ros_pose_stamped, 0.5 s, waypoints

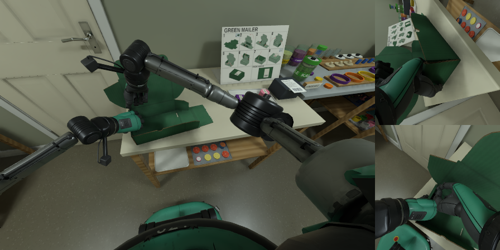R 491 112 124, -37 17 -91, 92 21 -34, 0, tips 33 78 95, 29 109 122, 5 40 64, -10 38 59, -22 37 55. L 511 144 25, 62 17 -76, -18 98 7, 6, tips 13 -37 124, 20 -58 124, 4 -58 125, -13 -57 122, -27 -61 109. Base. Head -11 45. Camera 137 -15 477, 59 -14 -79, -19 -98 3
right_pose: {position: {x: 0.4914, y: 0.1123, z: 0.1236}, orientation: {x: -0.624, y: -0.753, z: 0.056, w: 0.202}}
right_gripper: {position: 0.0000}
right_thumb: {thumb_x: 0.0329, thumb_y: 0.0779, thumb_z: 0.0950}
right_index: {index_x: 0.0287, index_y: 0.1093, index_z: 0.1216}
right_middle: {middle_x: 0.0051, middle_y: 0.0402, middle_z: 0.0642}
right_ring: {ring_x: -0.0100, ring_y: 0.0375, ring_z: 0.0588}
right_little: {little_x: -0.0221, little_y: 0.0370, little_z: 0.0547}
left_pose: {position: {x: 0.5105, y: 0.1438, z: 0.0247}, orientation: {x: -0.074, y: 0.936, z: 0.064, w: 0.338}}
left_gripper: {position: 0.0061}
left_thumb: {thumb_x: 0.0133, thumb_y: -0.0368, thumb_z: 0.1238}
left_index: {index_x: 0.0204, index_y: -0.0579, index_z: 0.1244}
left_middle: {middle_x: 0.0044, middle_y: -0.0579, middle_z: 0.1249}
left_ring: {ring_x: -0.0125, ring_y: -0.0574, ring_z: 0.1220}
left_little: {little_x: -0.0274, little_y: -0.0607, little_z: 0.1088}
base: {forward: 0.0000, left: 0.0000, turn_left: 0.000}
head: {pan: -0.193, tilt: 0.783}

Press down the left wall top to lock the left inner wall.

right_pose: {position: {x: 0.4880, y: 0.1147, z: 0.0888}, orientation: {x: -0.624, y: -0.753, z: 0.055, w: 0.202}}
right_thumb: {thumb_x: 0.0330, thumb_y: 0.0780, thumb_z: 0.0947}
right_index: {index_x: 0.0281, index_y: 0.1086, index_z: 0.1215}
right_middle: {middle_x: 0.0051, middle_y: 0.0394, middle_z: 0.0645}
right_ring: {ring_x: -0.0101, ring_y: 0.0376, ring_z: 0.0590}
right_little: {little_x: -0.0219, little_y: 0.0371, little_z: 0.0545}
left_pose: {position: {x: 0.5110, y: 0.1446, z: 0.0230}, orientation: {x: -0.074, y: 0.936, z: 0.065, w: 0.338}}
left_gripper: {position: 0.0000}
left_thumb: {thumb_x: 0.0151, thumb_y: -0.0419, thumb_z: 0.1223}
left_index: {index_x: 0.0203, index_y: -0.0553, index_z: 0.1234}
left_middle: {middle_x: 0.0044, middle_y: -0.0565, middle_z: 0.1241}
left_ring: {ring_x: -0.0117, ring_y: -0.0556, ring_z: 0.1213}
left_little: {little_x: -0.0273, little_y: -0.0607, little_z: 0.1088}
base: {forward: 0.0000, left: -0.0001, turn_left: 0.000}
